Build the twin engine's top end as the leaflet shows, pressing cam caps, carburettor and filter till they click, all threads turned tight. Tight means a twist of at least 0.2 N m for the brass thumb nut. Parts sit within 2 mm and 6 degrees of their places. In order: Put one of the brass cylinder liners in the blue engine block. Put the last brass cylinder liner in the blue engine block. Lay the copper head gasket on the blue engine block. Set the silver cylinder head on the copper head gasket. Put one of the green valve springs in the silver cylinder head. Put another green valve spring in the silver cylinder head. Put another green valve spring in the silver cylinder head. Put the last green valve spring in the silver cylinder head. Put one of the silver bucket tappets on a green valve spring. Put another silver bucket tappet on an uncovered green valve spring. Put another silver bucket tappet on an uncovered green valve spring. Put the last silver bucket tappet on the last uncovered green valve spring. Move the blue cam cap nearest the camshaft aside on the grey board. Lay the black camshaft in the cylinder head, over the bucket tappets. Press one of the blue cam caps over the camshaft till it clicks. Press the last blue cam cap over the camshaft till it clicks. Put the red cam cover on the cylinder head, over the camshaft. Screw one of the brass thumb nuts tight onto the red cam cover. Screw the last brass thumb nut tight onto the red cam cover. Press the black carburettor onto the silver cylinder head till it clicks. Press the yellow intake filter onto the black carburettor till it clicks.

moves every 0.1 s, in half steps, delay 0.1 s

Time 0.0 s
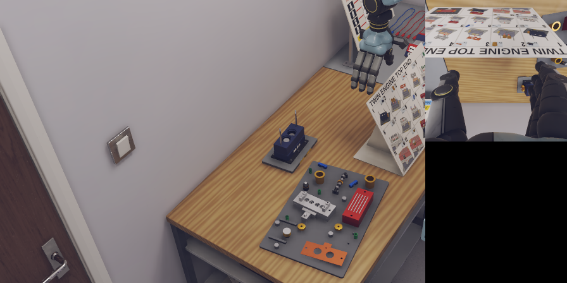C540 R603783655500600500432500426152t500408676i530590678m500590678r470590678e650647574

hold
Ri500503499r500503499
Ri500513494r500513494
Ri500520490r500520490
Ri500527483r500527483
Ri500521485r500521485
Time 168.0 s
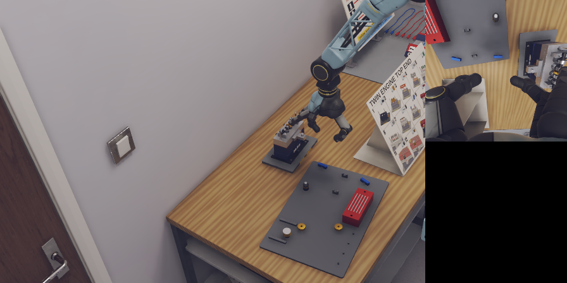C540 R556813612498600502428497570058t500458665i530624657m500539667r470625656e608651563

R596566417496516497500
R587580426496516497500
R564586446496514497500
R538578465499510498500
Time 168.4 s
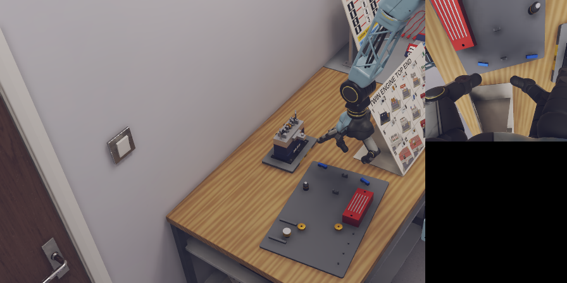C540 R576825595499600501437499577057t500459665i530624657m500539667r470625657e608650562

R518560483499506498500
R509542492
R503522498
R500510500
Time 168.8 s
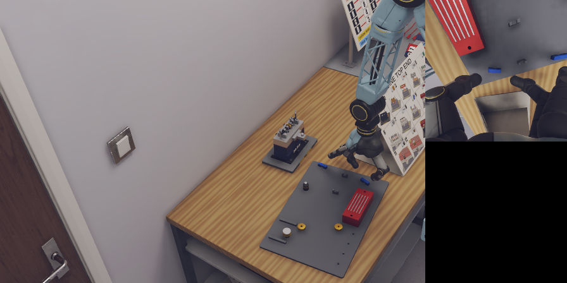C540 R581838591500600500441500580057t500459665i530624657m500539667r470625657e601657568

R500502500
hold
hold
R500500500
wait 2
R500510500t500503495m500496495
R502520499500502500500t500505493m500495493
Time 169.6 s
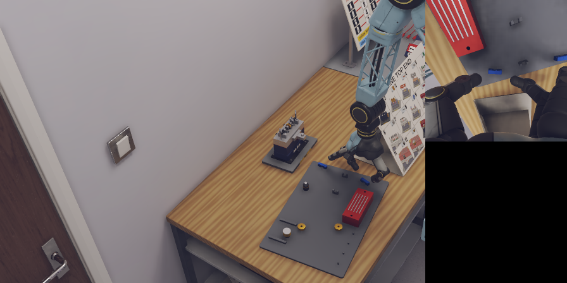C540 R581840591500600500441500580057t500459665i530624657m500539667r470625657e600658569

R502530499m500496494
R501532497m500496497
R501530497t500501499m500496499
R502522499t500501500m500495500
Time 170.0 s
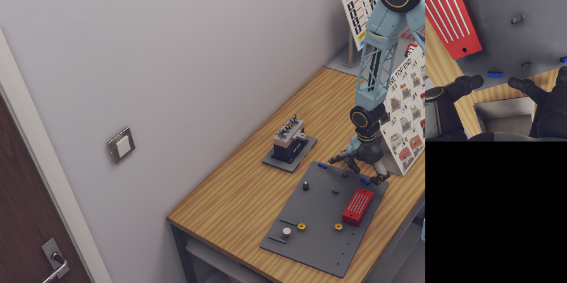C540 R582845590500600500441500581046t500464658i530624657m500534660r470625657e597663573

R500514500t500502501m500495500
R500506500t500503501m500495500
R500502500m500495500
Rt500504500m500495500
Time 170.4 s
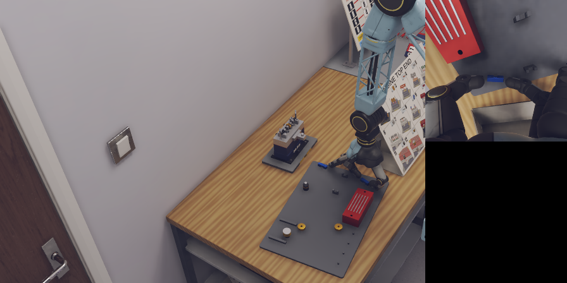C540 R582848590500600500441500581039t500465658i530624657m500528660r470625657e595665575

Rt500506500m500495500
Rm500495500
Rt500505500m500495500
Rt500500499m500499499
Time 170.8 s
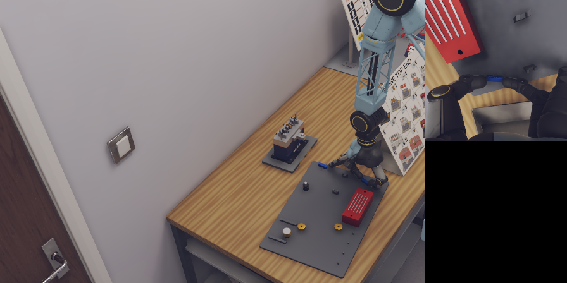C540 R582848590500600500441500581029t500470658i530624657m500522660r470625657e595665575

Rt500501499i500498502m500496498r500498501
Rt500502498i500494505m500495497r500495504
Rt500504499i500493506m500494498r500494505
Ri500494505r500492506
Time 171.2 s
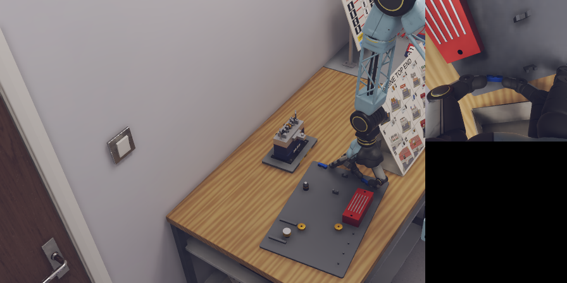C540 R582848590500600500441500581027t500471658i530621661m500521659r470621660e595665575

Ri500494505r500492506
R500498500r500492506
R500488500i500498501r500493505
R498472501
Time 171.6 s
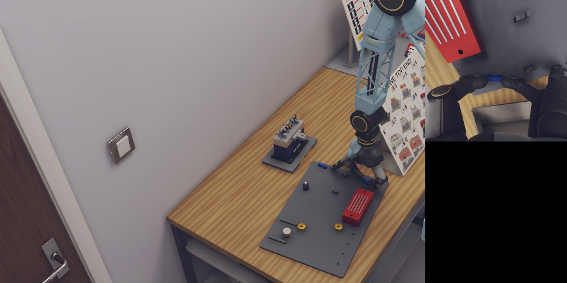C540 R582848590500600500441500581026t500471658i530615666m500520660r470612667e595665575

R495452503t500505498m500493497r500496502
R485434511500498500500i500502499m500492497r500495503
R470416519500494500500t500506498i500502499r500494503
R450404533500488500500i500501500m500491497r500492504
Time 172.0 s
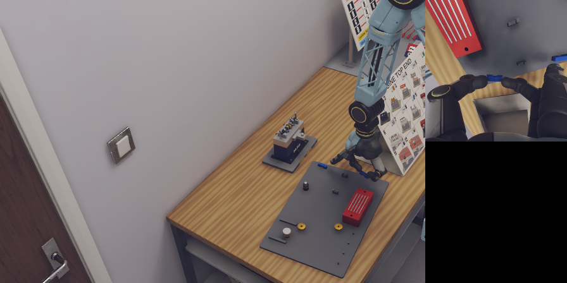C540 R580837592500600500441500580026t500471658i530611669m500520660r470606671e600658569

R430400546500486500500i500498501m500491496r500493504
R415406557500486500500i500498501r500494503
R403414564500484500500i500495503r500496502
R396424568500484500500i500494504r500497501
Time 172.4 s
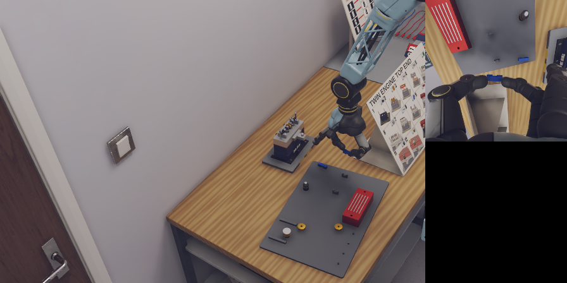C540 R566818601500600500433500575026t500471658i530609669m500520661r470597675e607650560

R390434570500484500500
R389446571500486500500
R386454575500486500500
R383464574500484500500i500501499r500499501
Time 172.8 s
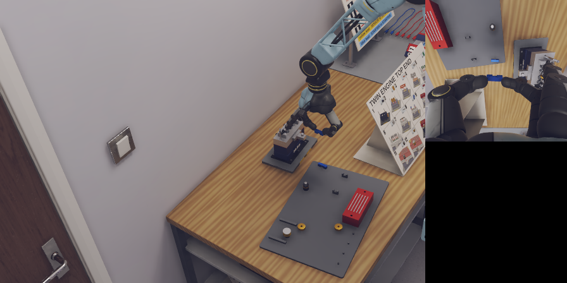C540 R544805615500600500426500567026t500471658i530603673m500520661r470595676e605651561

R381476578500484500500
R394496568501486502500i500500499
R417516553501490502500i500498501
R450530533501494502500i500496502
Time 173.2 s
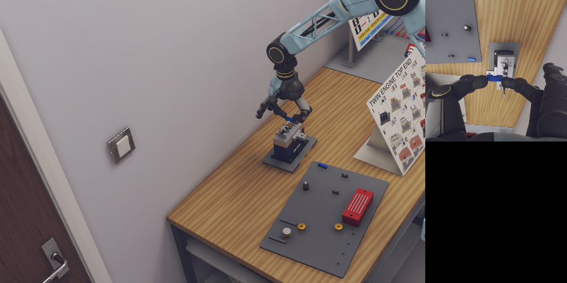C540 R522801629501600499419501559026t500471658i530603673m500520661r470594677e594662569

R475534516i500495503
R491536505
R498532501
R500526500
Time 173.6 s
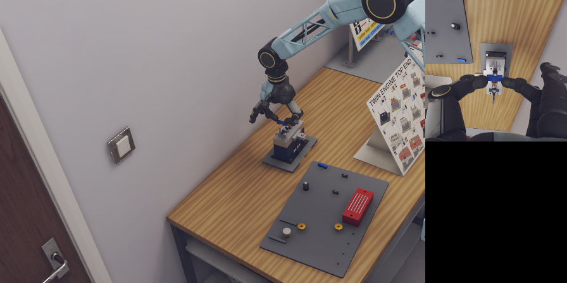C540 R517808632501600499418501557026t500471658i530599675m500520661r470594677e589670574

R502516499
R502506499
hold
hold
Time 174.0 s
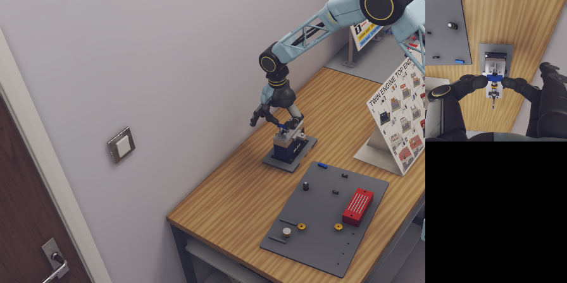C540 R517811632500600500418500557026t500471658i530598676m500520661r470594677e588671575

hold
hold
R500500500
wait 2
R500502500
R500506500501500502500
R500508500
R502510499499500503500
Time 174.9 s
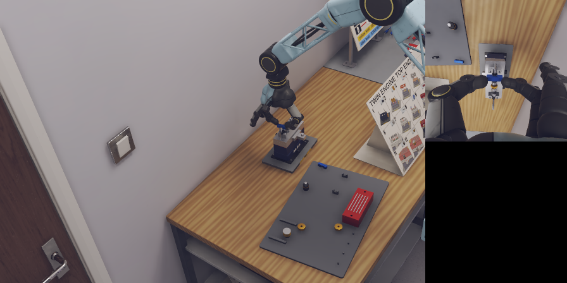C540 R517811632500600500418500557026t500471658i530598676m500520661r470594677e588671575

R502510499499500503500
R502510499499500503500
R499508498499500503500
R499510498
